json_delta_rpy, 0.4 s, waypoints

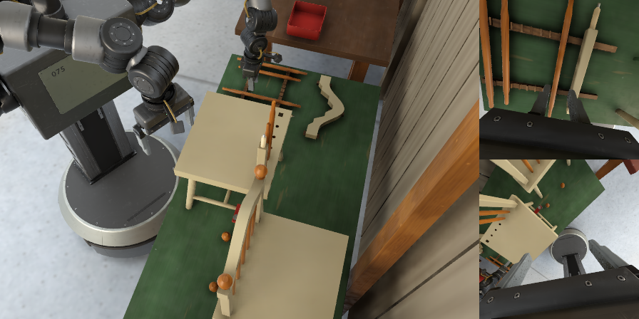R 456 30 534, 0 0 -100, 0 -100 0, 110. L 207 538 94, 6 -2 -100, 50 -87 4, 34. Base. Camera 981 -229 1375, -38 34 -86, 66 75 1

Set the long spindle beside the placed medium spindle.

{"right": {"position": {"x": -0.1, "y": -0.2, "z": 0.0}}, "left": {"position": {"x": -3.7, "y": 2.0, "z": -77.5}, "rotation": {"roll": 0.8, "pitch": 3.3, "yaw": 2.2}}}
